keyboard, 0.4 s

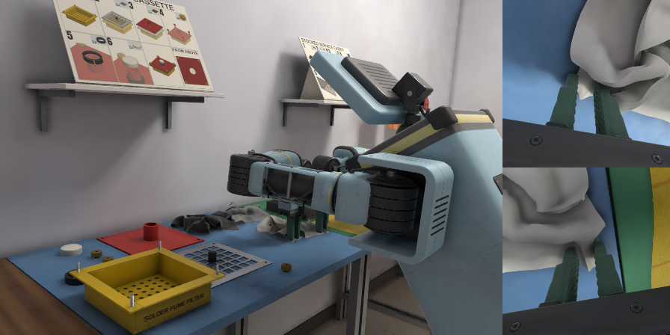R 251 397 1332, 0 100 1, 67 -1 74, 18. L 148 397 1241, 0 100 1, 67 -1 74, 19. Base. Camera 410, 1 15 99, 100 -4 0

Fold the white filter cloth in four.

R> x4 L> x5
